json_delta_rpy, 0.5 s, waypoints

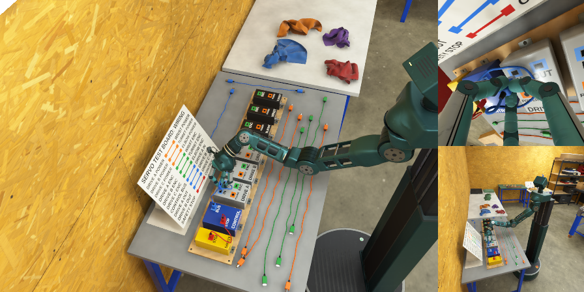R 665 -99 119, 15 31 -94, -95 -23 -23, 5, tips 0 -13 151, 4 3 148, -13 8 152. Base. Camera 558 840 1556, 7 -62 -78, -100 -5 -5

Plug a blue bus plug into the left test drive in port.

{"arm": {"position": {"x": 0.5, "y": -0.1, "z": -16.4}, "rotation": {"roll": -0.7, "pitch": 0.7, "yaw": 0.2}, "grip": 0.11, "thumb": {"thumb_x": 0.0, "thumb_y": 23.2, "thumb_z": -14.3}, "index": {"index_x": -19.9, "index_y": -10.9, "index_z": -16.9}, "middle": {"middle_x": 30.8, "middle_y": -18.9, "middle_z": -24.9}}, "base": {"forward": -0.1, "left": 0.0, "turn_left": 0.0}}
